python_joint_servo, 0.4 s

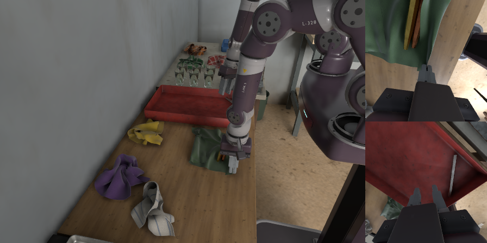R joints 31 59 -12 120 48 13 -37, 413 -355 882, 15 11 -98, -63 -76 -18, 32. L joints -24 27 65 82 0 5 -63, 328 67 803, 0 0 -100, -100 -4 0, 2. Torso joints 769. Base. Camera 319 734 1419, 22 -81 -55, -97 -26 -2
right.servo_j([0.538, 1.031, -0.217, 2.096, 0.830, 0.235, -0.654])
right.gripper.move(0.032)
left.servo_j([-0.426, 0.479, 1.131, 1.434, -0.001, 0.092, -1.106])
left.gripper.move(0.002)
torso.move(0.769)
base.move(0.000, 0.000, 0.000)

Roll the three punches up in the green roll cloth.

right.servo_j([0.614, 1.042, -0.212, 2.059, 0.242, 0.247, -0.059])
left.gripper.move(0.000)
